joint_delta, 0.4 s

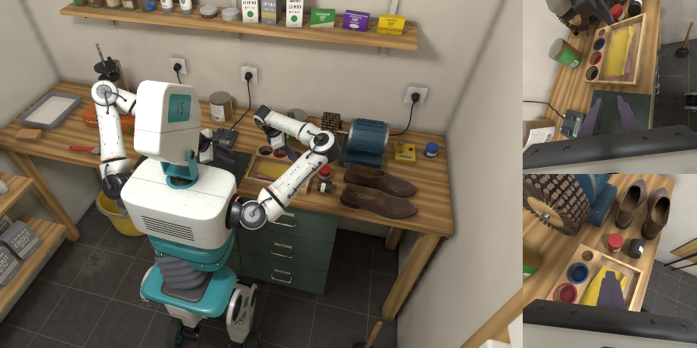R joints 121 35 -113 103 -87 101 -46, 476 -271 108, 14 -46 -88, -96 -29 0, 0. L joints 139 23 -120 133 74 -43 45, 409 -10 114, 53 -37 -76, -84 -33 -42, 33. Torso joints 321. Base. Camera -596 -485 1149, 66 22 -72, 30 -96 -3

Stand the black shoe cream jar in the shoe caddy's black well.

R503602517504526473448540 B500500500
